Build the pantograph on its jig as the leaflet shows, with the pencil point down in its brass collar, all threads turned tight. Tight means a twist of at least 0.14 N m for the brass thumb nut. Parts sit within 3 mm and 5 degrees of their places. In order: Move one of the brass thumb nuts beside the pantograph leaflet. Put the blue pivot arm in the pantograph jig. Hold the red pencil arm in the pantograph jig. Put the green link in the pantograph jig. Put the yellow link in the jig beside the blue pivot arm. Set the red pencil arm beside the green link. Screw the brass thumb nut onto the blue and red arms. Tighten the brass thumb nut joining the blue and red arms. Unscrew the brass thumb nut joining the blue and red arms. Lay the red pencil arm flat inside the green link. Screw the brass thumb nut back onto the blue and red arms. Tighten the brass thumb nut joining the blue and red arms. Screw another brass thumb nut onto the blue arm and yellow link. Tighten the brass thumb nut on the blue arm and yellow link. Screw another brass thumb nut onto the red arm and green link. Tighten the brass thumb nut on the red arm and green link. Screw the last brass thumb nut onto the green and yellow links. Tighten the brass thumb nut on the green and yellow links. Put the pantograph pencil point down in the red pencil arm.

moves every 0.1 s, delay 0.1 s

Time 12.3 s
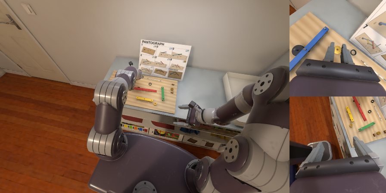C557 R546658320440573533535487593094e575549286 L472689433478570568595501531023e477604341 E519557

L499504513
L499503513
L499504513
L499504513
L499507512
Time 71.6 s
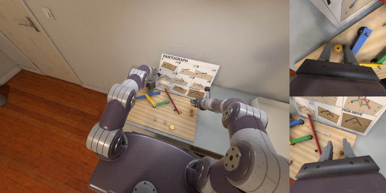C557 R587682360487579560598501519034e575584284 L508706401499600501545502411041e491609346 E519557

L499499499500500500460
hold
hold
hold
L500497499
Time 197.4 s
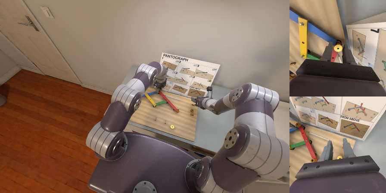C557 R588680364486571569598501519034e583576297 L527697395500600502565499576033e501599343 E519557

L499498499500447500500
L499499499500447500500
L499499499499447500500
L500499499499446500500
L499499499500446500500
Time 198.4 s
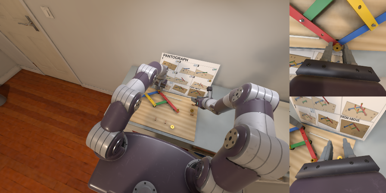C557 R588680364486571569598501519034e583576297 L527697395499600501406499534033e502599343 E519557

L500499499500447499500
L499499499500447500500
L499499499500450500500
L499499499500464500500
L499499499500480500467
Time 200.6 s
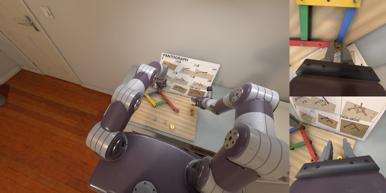C557 R588680363486571569598501519034e583576297 L527697395500600501463499593023e501599343 E519557

L497499499501554501500
L497499499501555501500
L497499499501555501500
L497499500500555500500
L497499500500555500500
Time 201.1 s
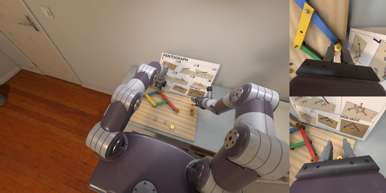C557 R588680364486571569598501519034e583576297 L527697395500600501557499582023e501599343 E519557

L498499500501552500500
L498499500501537500500
L499499499501521500500
L498499498500509500500
hold
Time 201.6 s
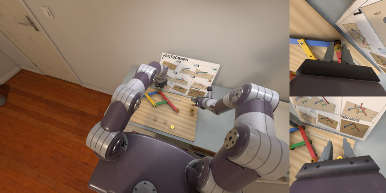C557 R588680363486572568598501519034e583576296 L527697395500600502598500522025e501599343 E519557

hold
L498499498500513500500
L498499498500525500500
L498499499500520500500
hold
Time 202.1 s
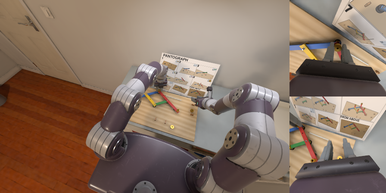C557 R588680363486571569598501519034e583576297 L527697395500600501600500502025e501599343 E519557

L498499499
hold
L498499499500501501500
L498499499500513501500
L498499499500523500500
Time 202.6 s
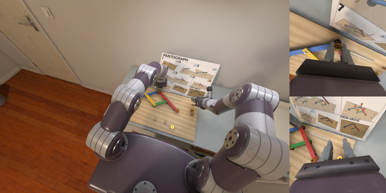C557 R588680363486571569598501519034e583576297 L527697395499600501600501492024e501599343 E519557

L498499499500519500500
hold
hold
hold
L498499499500500500512
hold
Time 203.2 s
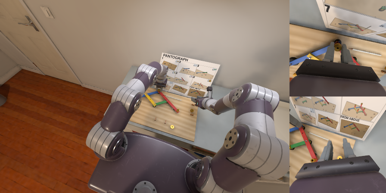C557 R588680364486571569598501519034e583576297 L527697395500600501596501472024e501599343 E519557

hold
hold
L499493499
L499481499
L493477495500492500500
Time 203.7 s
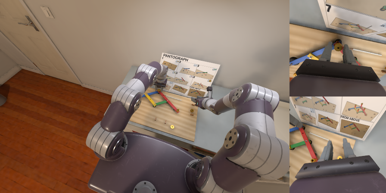C557 R588680364486572568598501519034e583576297 L527696395499600501596501471036e501599343 E519557

L483484488500478500503
L474493482500466500504
L468497479500459500500
L465500477500455501505
L464501476500453501500
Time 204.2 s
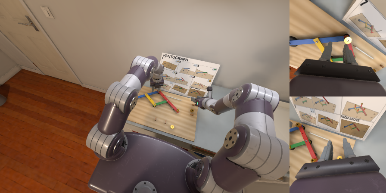C557 R588680364486571569598501519034e583576297 L518690389500600502599500514040e497585341 E519557

L465500476499453500503
L464500476499453500500
L464501476499453501503
L464501476500453501500
L465500477500454500503
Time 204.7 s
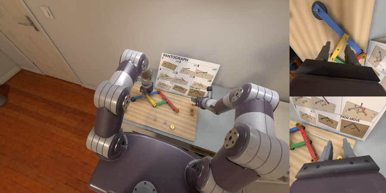C557 R588680364486571568598501519034e583576297 L500690377500600502556499583047e488576338 E519557

L465500477499454500500
L465501476499453501500
L465501476500453501500
L465501476500454500500
L464501476500454500500
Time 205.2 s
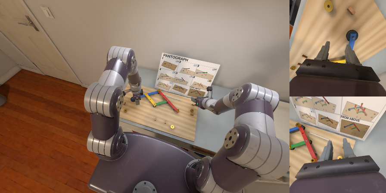C557 R588680364486571568598501519034e583576297 L482691365499600502475498597050e478570335 E519557

L466501477499455500500
L468500479499457500500
L472500481500462501500
L477500484500470501500
L484500489500480500500
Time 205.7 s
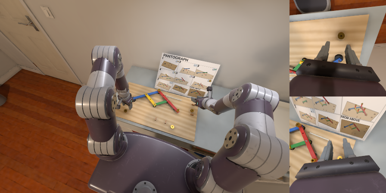C557 R588680364486571568598501519034e583576297 L465692353500600501414499550050e466567332 E519557

L491500494499489500500
hold
L499499499500499501500
hold
hold
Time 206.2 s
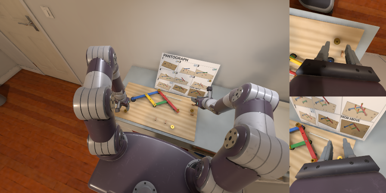C557 R588680364486572568598501519034e583576297 L461692350499600501405499532050e463567332 E519557

hold
L500508499500500499490
R500499499 L501516500
L501520500
L500518500
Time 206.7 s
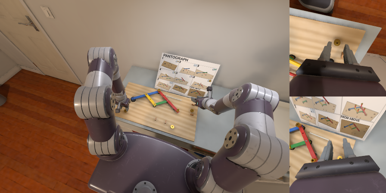C557 R588680364486571569598501519034e583576297 L461695351500600501405500532040e463570334 E519557

L500517499
L500515499
Re500500501 L500510499e501511500
Re500500502 L500505499e500506497
Re500500502 Le500502497
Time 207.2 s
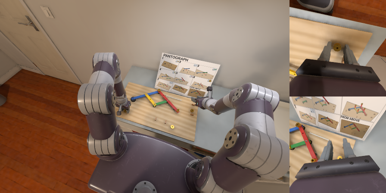C557 R588680364486572569598501519034e583576297 L461704350500600501405500532040e463578337 E519557

hold
hold
L500499499500500500460
hold
hold
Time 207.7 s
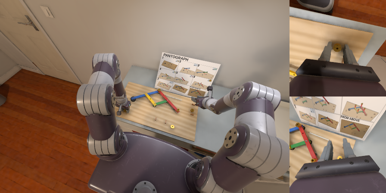C557 R588679364486572568598501519034e583575297 L461704351500600501405500532024e463578336 E519557

hold
L500497500
L500487499
L500476499
L500469499
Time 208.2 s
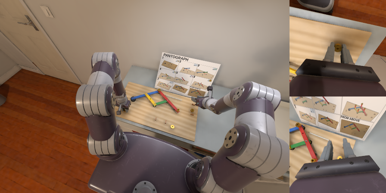C557 R588679364486572568598501519034e583575297 L461700350500600501405500532023e463576335 E519557

L500469499
L500479498
L500490499
hold
hold
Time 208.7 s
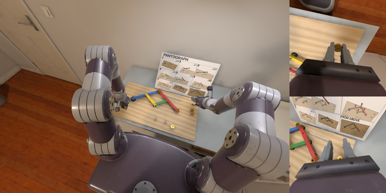C557 R588679364486572569598501519034e583575297 L461690351500600501405500532023e463566330 E519557

hold
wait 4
L501499499
hold
hold
hold
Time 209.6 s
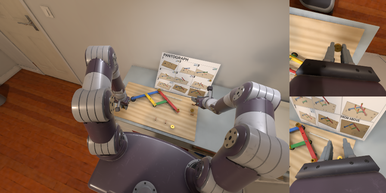C557 R588679364486572568598501519034e583575297 L462690351500600501405500532023e463566330 E519557

L503499502500492500500
L508499506500483500500
L514499511500474500500
L517498515500467499500
L520498518501460499500
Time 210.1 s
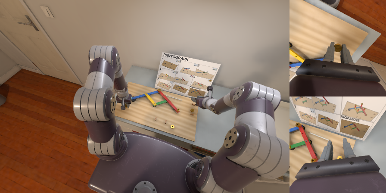C557 R588679364486572568598501519034e583575297 L466690354499600501400499504023e466566331 E519557

L522498519501455500500
L523498520500454500500
L524498520500454499500
L524498520501453499500
L523498520501453499500
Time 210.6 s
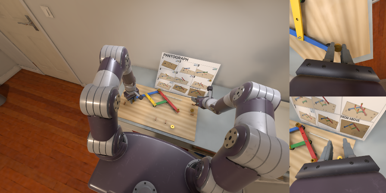C557 R588679364486572568598501519034e583575297 L477689365500600501428500431023e473568334 E519557

L523498519500453499500
L523498519500453499500
L523498520500454500500
L523498520500454500500
L523498519501454500500
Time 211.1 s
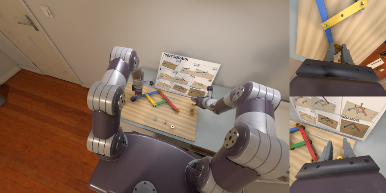C557 R588679364486572569598501519034e583575297 L489689376499600500504500400023e480572337 E519557

L523498519501454500500
L521498517501458500500
L517499515500465499500
L512507510500476499500
L507514505501486500500
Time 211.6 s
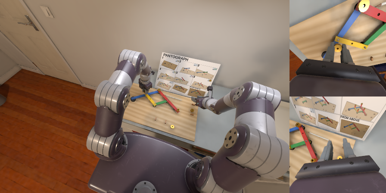C557 R588679364486572569598501519034e583575297 L499688385500600501570501428023e486578340 E519557

L502513501501493500500
L500507500
hold
L499500499
L499500499
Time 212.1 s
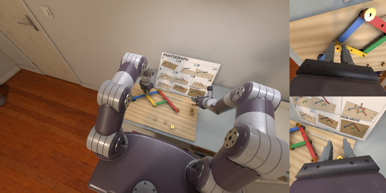C557 R588679364486571569598501519034e583575297 L501693386500600501576501435023e488583342 E519557

hold
hold
hold
L500501499
L500504499
L500506499
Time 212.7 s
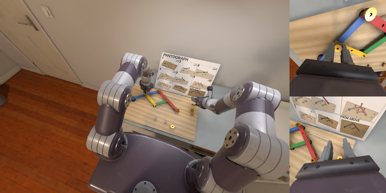C557 R588679364486571569598501519034e583575297 L501694386500600501576501435023e488583342 E519557

L500505499
L500503499
L500501499500500500500
hold
hold
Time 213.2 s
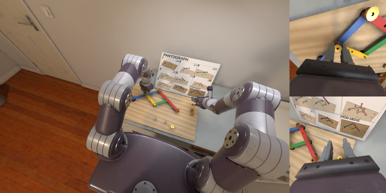C557 R588679364486571569598501519034e583575297 L501696387499600501576501435023e488585343 E519557

L500501499500523500500
L500501499500546500500
L500500499500557500500
L500500499500558500500
L500501499500559500500
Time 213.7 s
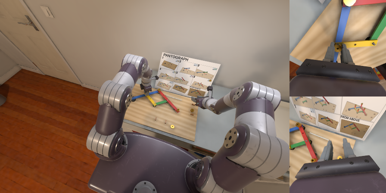C557 R588679364486572569598501519034e583575297 L501696386499600501524501403023e488585343 E519557

L500501499500559500500
L500500498500558500500
L500500498500558500500
L499501498500558500500
L499501498500558500500
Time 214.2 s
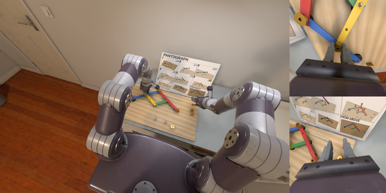C557 R588679364486572568598501519034e583575297 L501696386499600502428501431023e488585343 E519557

L499501498500558500500
L499501498500558500500
L499501498499558500500
L499500498500558500500
L499500498500558500500
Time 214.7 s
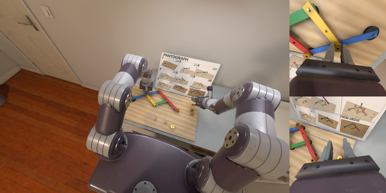C557 R588679364486571569598501519034e583575297 L501696386500600501404499528023e488585343 E519557

L499500499500558500500
L499501499500557500500
L498500499500557500500
L498500499500558500500
L498500499500558500500
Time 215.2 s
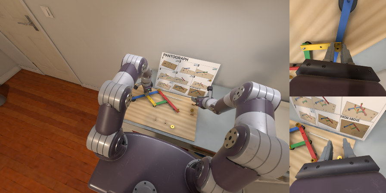C557 R588679364486571569598501519034e583575297 L501696386500600501476499597023e488585343 E519557

L499500499501558500500
L499500499501557500500
L499500500500557500500
L499500500500558500500
L499500500500558500500
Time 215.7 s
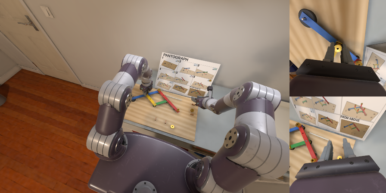C557 R588679364486571569598501519034e583575297 L501696386499600500572500570023e488585343 E519557

L499500500501555500500
L499500500501538500500
L499500500500520500510
L499500500500508500500
hold
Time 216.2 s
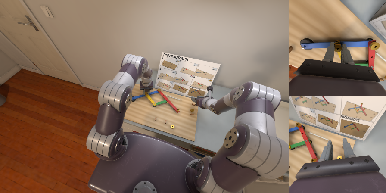C557 R588679364486571569598501519034e583575297 L501696386499600501600501508034e488585343 E519557

hold
L500499499500496500500
L500499499500477500500
L500499499500456500500
L499499499500444500500
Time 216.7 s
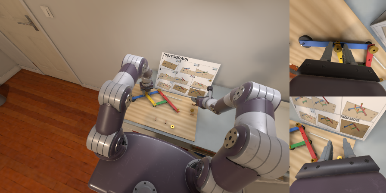C557 R588679364486571569598501519034e583575297 L501696386499600501596501529033e488585343 E519557

L499498499500442500500
L500498499501443500500
L500498499501443500500
L500499498500442500500
L499499499500442500500
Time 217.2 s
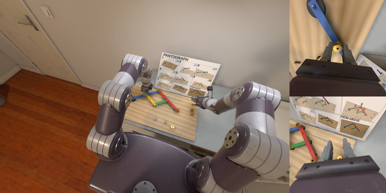C557 R588679364486571569598501519034e583575297 L501696386499600501524499597033e488585343 E519557

L500499499500442500500
L500499499500443500500
L500499499500443500500
L499499499500443500500
L499499499500442500500
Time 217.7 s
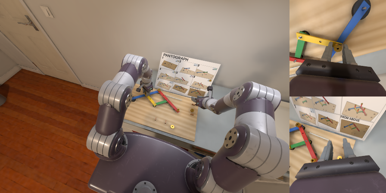C557 R588679364486572569598501519034e583575297 L501696386499600501428498570033e488585343 E519557

L499499499500442500500
L500499500500442500500
L500499500500443499500
L500499499500443499500
L499499499500442500500
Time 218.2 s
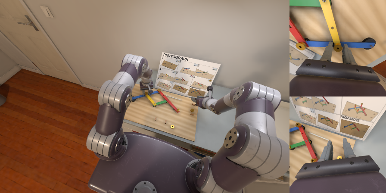C557 R588679364486572568598501519034e583575297 L501696386499600501404500474033e488585343 E519557

L499499499500442500500
L500499499500443500500
L500499499500442500500
L500499499500442500500
L500499499500442500500
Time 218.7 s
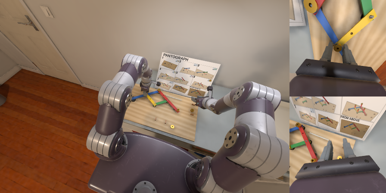C557 R588679364486572569598501519034e583575297 L501696386499600501475501403033e488585343 E519557

L499499499500443500500
L499499499500443500500
L500499499501446501500
L500499499501461501500
L500499499500479500467
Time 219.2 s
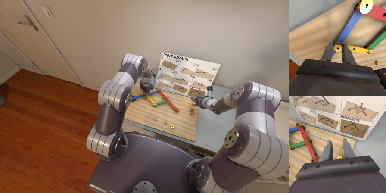C557 R588679364486572568598501519034e583575297 L501696386499600501567501426033e488585343 E519557

L499499499500492500500
hold
hold
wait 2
L499500500500523500500
L499500500500546500500
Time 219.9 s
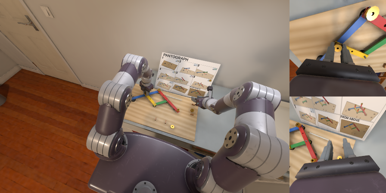C557 R588679364486572569598501519034e583575297 L501696386499600501576501435023e488585343 E519557

L499500499500557500500
L500500499500558500500
L500500499500558500500
L500500499500558499500
L500500499500557499500
